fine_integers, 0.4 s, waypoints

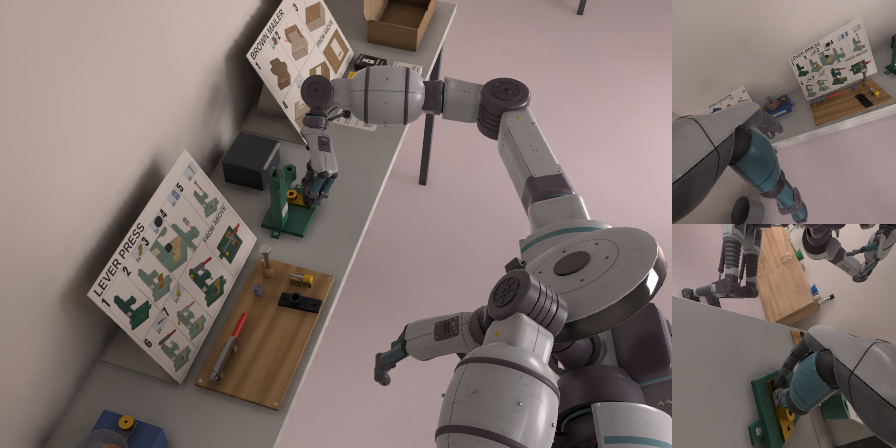R 651 -574 34, 37 26 -89, -40 91 10, 9, tips 22 38 153, 26 80 155, 8 54 89. L 391 88 346, 0 0 -100, -100 0 0, 119, tips 21 14 152, 30 -130 154, 6 -130 154. Base. Camera 497 734 1460, 4 -65 -76, -100 -6 -1
65122,-57431,3367,-5236,26543,2590,884,2194,3784,15279,2638,7989,15500,839,5427,8932,39133,8805,34578,22216,-22205,1,11900,2149,1360,15192,2991,-12964,15358,581,-13016,15447,0,0,0

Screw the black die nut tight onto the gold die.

64998,-57284,3134,-2746,26861,2093,0,2558,7001,14073,2915,4571,14087,841,5436,8263,39126,8726,34617,22216,-22206,-3,11900,2149,1359,15192,2991,-12964,15358,581,-13015,15447,18,-20,0
